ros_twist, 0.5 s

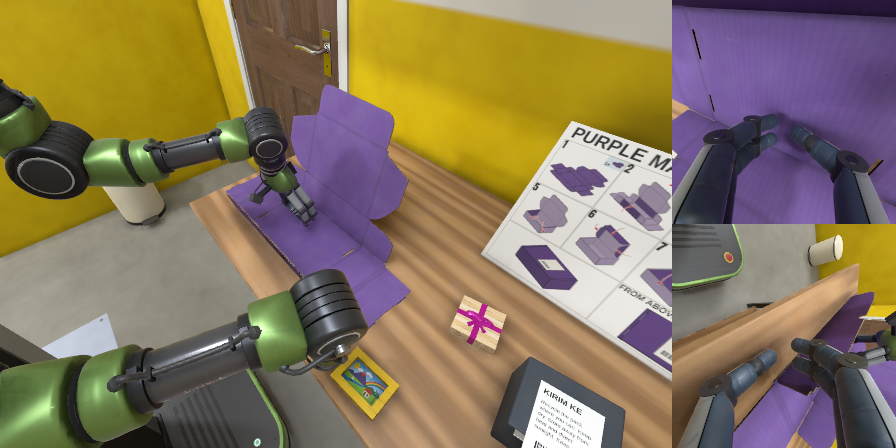R 365 -184 851, 15 73 -67, 14 65 75, 16, tips 0 -17 146, 12 16 146, -12 16 147. L 516 32 845, 21 -39 -90, -3 91 -41, 13, tips 0 16 145, 12 -14 147, -12 -14 147. Base. Camera 247 -448 1371, 42 56 -71, 78 -63 -3

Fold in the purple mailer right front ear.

right_twist: {linear: {x: 0.130, y: 0.032, z: 0.009}, angular: {x: 0.00, y: 0.01, z: 0.16}}
right_gripper: {position: 0.000}
right_thumb: {thumb_x: 0.000, thumb_y: 0.014, thumb_z: 0.000}
right_index: {index_x: 0.000, index_y: -0.014, index_z: 0.000}
right_middle: {middle_x: 0.000, middle_y: -0.014, middle_z: 0.000}
left_twist: {linear: {x: 0.000, y: 0.000, z: 0.000}, angular: {x: 0.00, y: 0.00, z: 0.00}}
left_gripper: {position: 0.042}
left_thumb: {thumb_x: 0.000, thumb_y: 0.000, thumb_z: 0.000}
left_index: {index_x: 0.000, index_y: 0.000, index_z: 0.000}
left_middle: {middle_x: 0.000, middle_y: 0.000, middle_z: 0.000}
cmd_vel: {linear: {x: 0.000, y: 0.000}, angular: {z: 0.000}}
